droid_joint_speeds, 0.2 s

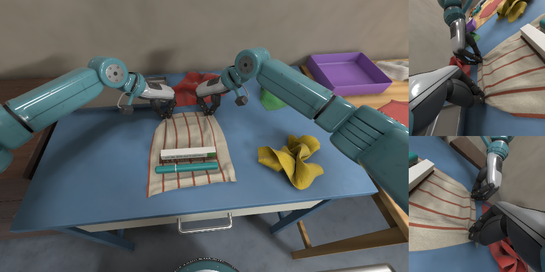R joints 71 21 -59 71 74 -62 -28, 610 -60 796, 0 2 -100, 43 90 2, 0, tips 15 37 125, 21 48 125, 4 49 125. L joints 78 26 -74 72 85 -53 -28, 608 71 796, 1 -2 -100, -42 91 -2, 0, tips 13 -37 125, 20 -49 125, 4 -50 125. Torso joints 217. Base. Head -6 54. Camera 179 -7 1261, 58 -6 -81, -10 -99 0

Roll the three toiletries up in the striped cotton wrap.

[-0.01, 0.03, 0.01, 0.02, 0.01, -0.01, -0.01, 0.73, 0.000, -0.116, 0.015, 0.004, 0.121, 0.010, 0.000, 0.087, 0.009, -0.01, 0.02, 0.01, 0.01, 0.01, 0.00, -0.01, 0.72, -0.005, 0.124, 0.010, 0.002, -0.126, 0.005, 0.000, -0.094, 0.000, 0.000, 0.000, 0.000, 0.00, 0.00, 0.00]
